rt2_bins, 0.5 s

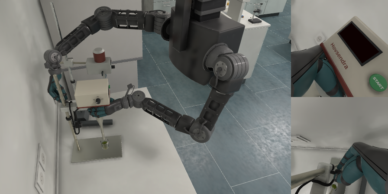R 634 -243 377, -34 67 -66, 71 -29 -65, 6, tips 15 32 124, 15 62 125, 7 44 74, -10 40 66. L 495 -142 371, 64 -76 -8, -77 -64 0, 96, tips 5 11 122, 17 -105 124, 2 -99 125, -14 -101 121. Base. Camera 669 747 1138, -35 -68 -64, -88 47 -1

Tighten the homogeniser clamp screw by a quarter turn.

0 130 127 134 86 74 145 238 128 128 128 128 128 128 128 128 128 128 128 128 128 128 128 128 128 128 35 128 128 128 128 128 128 128 128 128 128 128 128 128 128 128
